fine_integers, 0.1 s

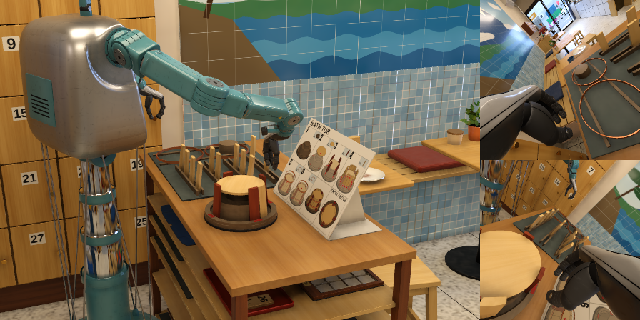R 376 -487 173, -2 -2 -100, 41 91 -3, 30, tips 15 24 124, 22 69 125, 4 70 125. L 450 266 176, 0 0 -100, -99 14 0, 20, tips 15 -29 125, 21 -64 126, 4 -64 125. Base. Camera -1007 -1823 864, 64 69 -33, 73 -68 -1
37609,-48736,17254,-6548,-30520,385,3006,1517,2427,12397,2152,6910,12510,444,6954,12523,45035,26555,17646,-20540,23765,-1,1972,1501,-2941,12482,2088,-6412,12551,376,-6414,12540,0,0,0

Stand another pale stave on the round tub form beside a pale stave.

42321,-46040,17155,-11114,-29160,519,3013,1530,2401,12400,2150,6918,12508,446,6946,12460,45021,26548,17661,-20538,23769,-12,1965,1513,-2915,12487,2085,-6430,12553,381,-6386,12539,-15,-18,-6
